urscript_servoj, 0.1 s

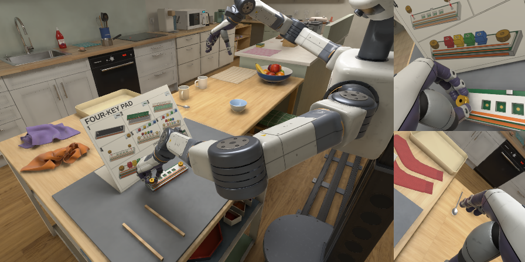R joints 108 29 -76 87 -107 93 -125, 615 -108 402, 0 0 -100, 100 0 0, 96, tips 15 -12 123, 21 106 124, 4 106 125, -13 107 122, -28 104 102. L joints 90 67 -112 97 50 -50 71, 587 426 47, -1 0 -100, -93 -37 1, 11, tips 18 -35 123, 24 -61 125, 5 -62 124, -10 -42 57, -22 -41 52. Torso joints 628. Base. Camera 99 828 633, 49 -70 -53, -83 -56 -3
servoj([1.8821, 0.5099, -1.3247, 1.5152, -1.8652, 1.6291, -2.1811]) # right
rq_move(0) # right
set_thumb([0.015, -0.012, 0.123]) # right
set_index([0.021, 0.106, 0.124]) # right
set_middle([0.004, 0.106, 0.125]) # right
set_ring([-0.013, 0.107, 0.122]) # right
set_little([-0.028, 0.104, 0.102]) # right
servoj([1.5718, 1.1772, -1.9477, 1.6859, 0.8768, -0.8779, 1.2368]) # left
rq_move(227) # left
set_thumb([0.018, -0.035, 0.123]) # left
set_index([0.024, -0.061, 0.125]) # left
set_middle([0.005, -0.062, 0.124]) # left
set_ring([-0.010, -0.042, 0.057]) # left
set_little([-0.022, -0.041, 0.052]) # left
set_torso([0.628])
set_base([0.000, 0.000, 0.0000])

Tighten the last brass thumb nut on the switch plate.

servoj([1.8793, 0.5101, -1.3266, 1.5166, -1.8675, 1.6268, -2.1795]) # right
servoj([1.5934, 1.2248, -1.9833, 1.6246, 1.1260, -0.6266, 0.7110]) # left
rq_move(255) # left
set_thumb([0.013, -0.038, 0.122]) # left
set_index([0.023, -0.059, 0.125]) # left
set_middle([0.006, -0.060, 0.124]) # left
set_ring([-0.010, -0.043, 0.056]) # left
set_little([-0.022, -0.042, 0.051]) # left
set_torso([0.629])
